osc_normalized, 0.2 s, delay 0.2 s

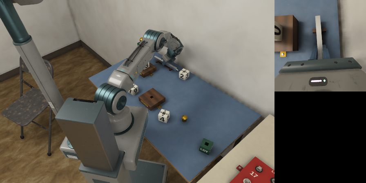R 753 -126 21, 29 40 -87, 81 -59 0, 16. Base. Camera -511 -326 985, 68 24 -69, 24 -97 -10

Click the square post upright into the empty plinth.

[-0.040, 0.000, 0.286, -0.092, 0.070, -0.002, 1.00, 0.000, 0.000, 0.000]
